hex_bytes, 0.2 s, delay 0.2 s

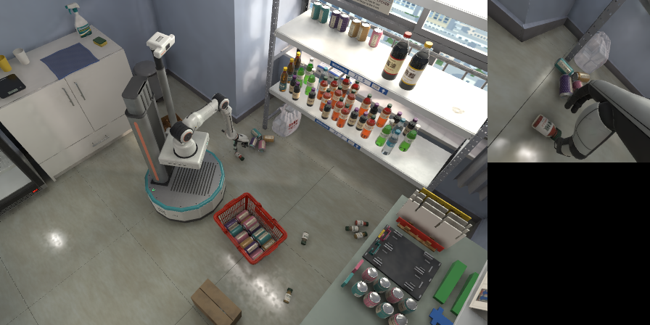R -18 2193 1764, -2 99 -15, 74 12 67, 75, tips 21 19 177, 33 115 178, 9 115 178, -14 57 93, -30 56 84. Base. Camera 2333, 0 81 59, 100 -1 0

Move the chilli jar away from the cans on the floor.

80080080080080080072A800800800800800800800800800800800800800800800800800800
